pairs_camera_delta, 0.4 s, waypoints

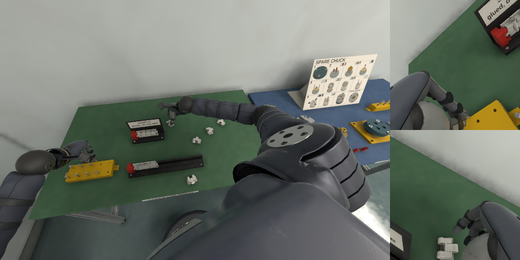R -138 -59 795, -30 65 70, -31 -76 57, 29, tips 15 17 124, 15 77 126, 6 44 72, -10 41 63, -21 39 57. L -438 118 607, -5 58 81, 16 81 -57, 0, tips 16 -38 125, 23 -46 124, 7 -53 126, -10 -41 59, -21 -41 53. Base. Head -39 54. Camera 649, 0 -59 -81

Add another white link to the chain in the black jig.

R: position x=+5 y=+7 z=-7 rotation rx=+0.0 ry=+10.5 rz=+25.6 grip=+1 thumb thumb_x=+0 thumb_y=-1 thumb_z=+0 middle middle_x=+0 middle_y=+0 middle_z=+2 ring ring_x=+0 ring_y=+0 ring_z=+2 little little_x=+0 little_y=+0 little_z=+1 | L: position x=+0 y=+0 z=+0 thumb thumb_x=+0 thumb_y=-7 thumb_z=-2 index index_x=+1 index_y=-2 index_z=+1 middle middle_x=-1 middle_y=+6 middle_z=-3 ring ring_x=+0 ring_y=+0 ring_z=+0 little little_x=+0 little_y=+0 little_z=+0 | head pan=+0.1 tilt=+0.0
